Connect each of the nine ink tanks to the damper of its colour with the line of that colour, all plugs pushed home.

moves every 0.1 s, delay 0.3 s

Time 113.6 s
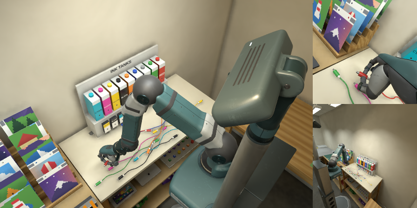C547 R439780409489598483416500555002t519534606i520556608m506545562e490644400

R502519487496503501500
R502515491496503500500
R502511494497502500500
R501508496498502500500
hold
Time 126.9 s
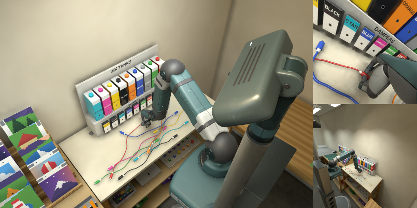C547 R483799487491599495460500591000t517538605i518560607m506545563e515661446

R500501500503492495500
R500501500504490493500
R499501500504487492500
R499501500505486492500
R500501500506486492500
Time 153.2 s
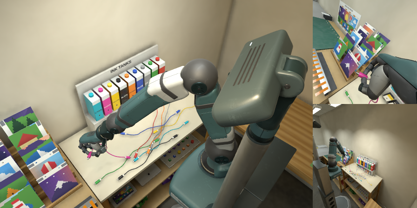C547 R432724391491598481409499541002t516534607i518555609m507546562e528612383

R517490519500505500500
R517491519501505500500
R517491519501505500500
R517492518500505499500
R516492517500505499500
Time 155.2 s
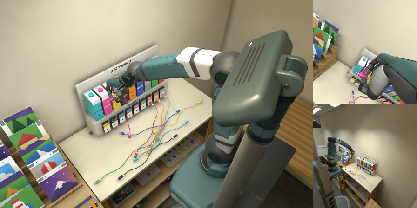C547 R452698446484598487438500578002t515534606i519555609m507546563e546608386

R504515530501505500500i503485490
R504515529500505500500t501506496i502488493
R504515527500504500500t501503497i502492495m500500499
R503509517501502500500
hold
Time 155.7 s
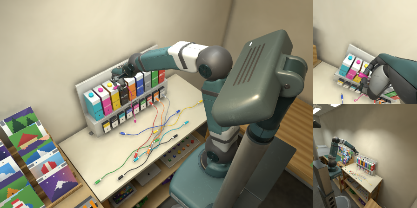C547 R454703466482598489448500586001t515534606i519555609m507546563e538611396

hold
hold
hold
hold
R502501500500501500500
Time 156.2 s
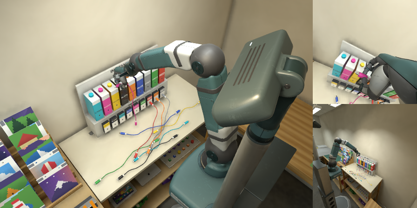C547 R455707474482598490452500588002t515534606i520555609m507546562e535613400

R504503501
R505504501500501500500
R505504501500501500500
R505503501500501500500
R504503500
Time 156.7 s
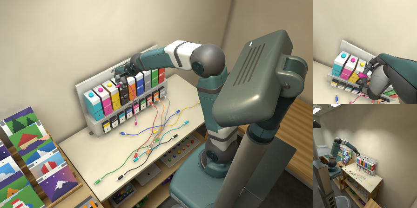C547 R456708474482598490452500588002t515534606i520555609m507546562e535613400

R500505495500499500500
R496508490500498500500
R494512485500497500500
R492515481500496500500
R489518477500495500500
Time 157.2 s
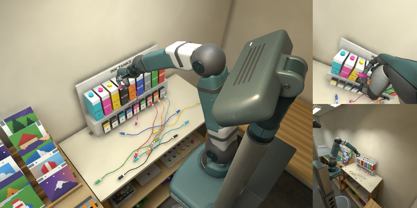C547 R458710473482598490453500588002t515534606i520555609m507546562e536613400

R487521474500494500500
R485525472500494500500
R482527470500493500500
R480530470500492500500
R478531470500492500500
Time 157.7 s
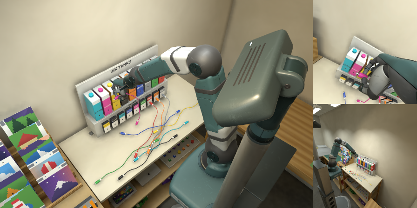C547 R453719463483598489446500584002t515534606i520555609m507546562e532614400

R477532471499493500500i500491495m500500501
R477532472499493500500t501505496i500490494
R477533472500493501500t501506496i501489493
R477533473500493501500t502508495i503487492
R478534474500493500500t502509494i503486491
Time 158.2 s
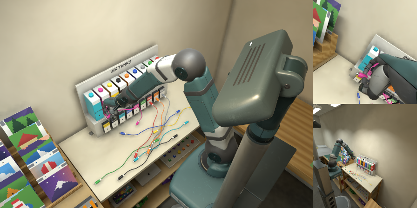C547 R442735447485598486434500576002t515534606i520555609m507546562e521619402

R478535474500493500500t502510494i502485491
R479536475500494501500i503485490
R480537476500494501500
R482538477500494500500
R482538477500495500500
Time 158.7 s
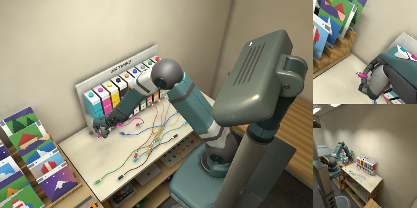C547 R430754433487598484425500566002t515534606i519555609m507546563e505630404

R483539478500495501500
R483539479500496501500
R485536481499497501500
R488533484498498500500
R490528487497501500500
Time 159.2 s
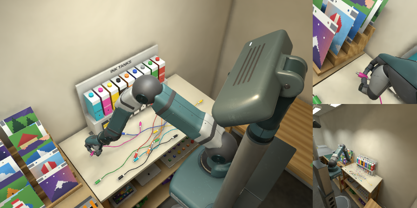C547 R420775421488598483418500558002t515534606i519555609m507546563e489646403

R491523489496503501500
R494518492496503501500t501508494i503487491
R496514495497503501500t500504496i502490494m500500499
R497509497497503501500t501503497i502492495
R498507497498502500500
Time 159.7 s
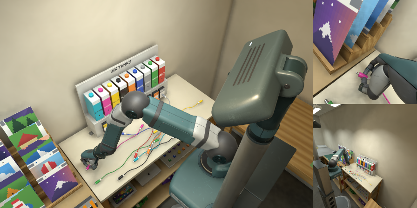C547 R413793412488597479418503557002t515534607i519555609m507546563e480662400

R499503498499501500500
hold
hold
Rt500502499i500494497
Rt500501499i500498499
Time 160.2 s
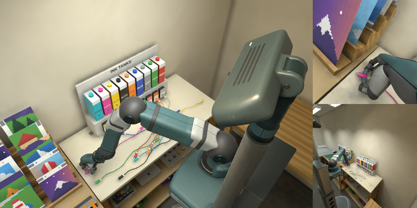C547 R411798410487596475420505560002t516534606i520555609m507546562e478666400

Rt500499500i500501500
Rt500497500i500503500
Rt500494500i500504499
Rt500489500i499513498m500499505
Rt501493501i498511499m500499506
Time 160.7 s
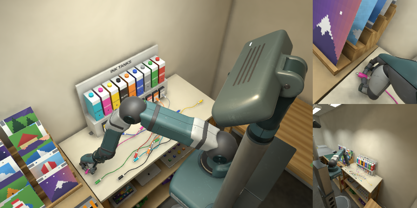C547 R411798410486596475420504560003t515533607i520557610m507546562e478666400

Rt502499500i498506499m500497508
Rm499499507
Ri499499500m499500506
hold
hold
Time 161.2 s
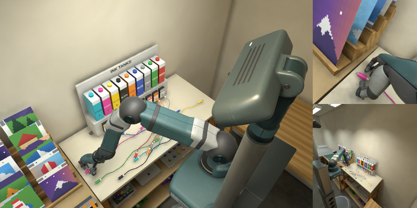C547 R411798410486596475420504560016t517525607i518568608m507543569e478666400

R501499501
R501494500
R501488499
R504484498499501501500
R507483496499502502500
R512485493498502503500
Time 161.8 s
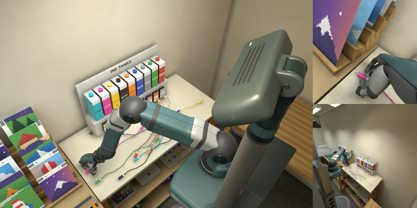C547 R412797410486596475420504560015t517526607i517567608m506544574e478665400

R516489490497503503500
R519493488497504504500
R520495487497504505500
R521498487496504505500
R520501487496504504500
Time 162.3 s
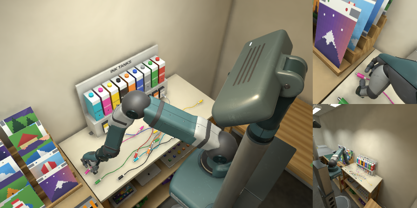C547 R416789407482594473422503563015t517526607i517567608m506544574e481657398

R518504488497503504500
R515506490497502503500
R510507493498501502500
R506508496499501501500
R503508498
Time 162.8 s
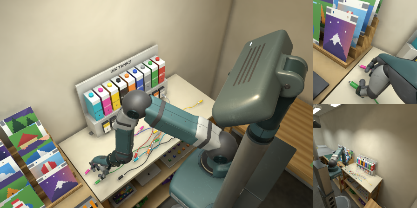C547 R426788401472591469426501568015t517526607i517567608m506544574e482655396

R501506499
R500503499
R500501500
hold
hold
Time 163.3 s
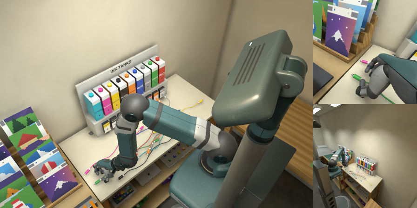C547 R430792398469589467428500569015t517526607i517567608m506544574e480659396

R497507498500500501500
R494513496500499501500
R494514495
R495513495500499500500
R497510496500499500500
R497506498
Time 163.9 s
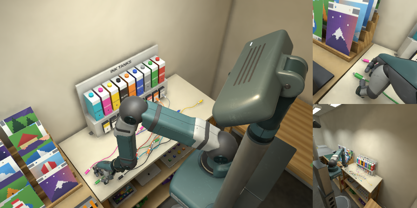C547 R429795397469589467427500569015t517526607i517567608m506544574e479662395

hold
hold
Rt500501500i500498499
Rt500504499i501495498m500500498
R500503500t500507498i501492497m500500497
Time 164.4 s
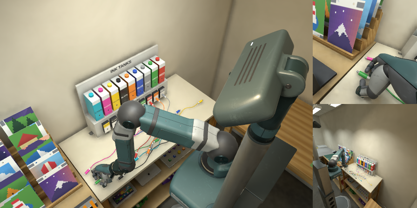C547 R427799396469589466426500568014t517527606i518567608m506544574e477666394

Rt500508498i501492497
Ri501494498m500500497
Rt500505499i501496499m500500497
Rt500504500i500496500m500500497
Rt500504500i500496500m500500497
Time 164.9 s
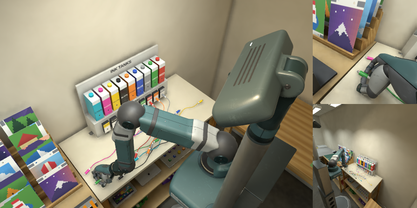C547 R427799396469589466426500568004t518533604i519560605m506544571e477667394

Rt500505499i501494499m500500497
Rt500506498i501494498m500500497
Ri501493498m500500497
Rt500506498m500501498
Rm500501498
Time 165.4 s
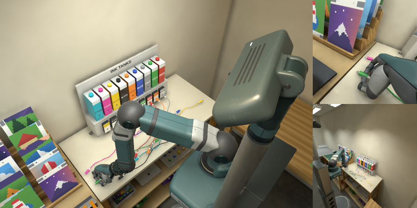C547 R427799396469589466426500568001t518535604i519558606m506544566e477667394

hold
hold
R500500499
R500497499
R500493500
R501490500t501504499i501495498
